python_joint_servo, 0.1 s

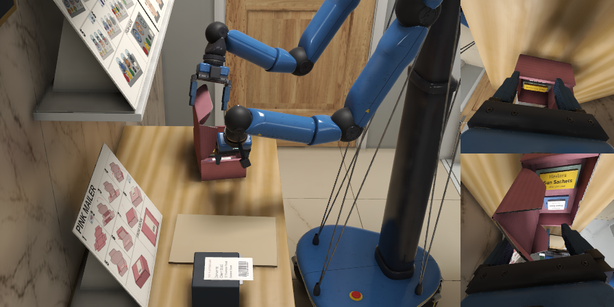R joints -9 26 95 28 -101 -75, 601 -25 192, 20 50 -84, -97 -2 -24, 94. L joints 3 20 86 31 -105 -84, 552 131 87, 0 -50 -87, 100 1 0, 70. Torso joints 715. Base. Camera 795 1629 1061, -13 -83 -53, -99 15 1
right.servo_j([-0.163, 0.450, 1.662, 0.494, -1.763, -1.306])
right.gripper.move(0.094)
left.servo_j([0.056, 0.341, 1.505, 0.543, -1.833, -1.466])
left.gripper.move(0.070)
torso.move(0.715)
base.move(0.000, 0.000, 0.000)

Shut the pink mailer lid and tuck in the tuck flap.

right.servo_j([-0.161, 0.444, 1.666, 0.495, -1.763, -1.309])
left.servo_j([0.053, 0.344, 1.483, 0.540, -1.815, -1.473])
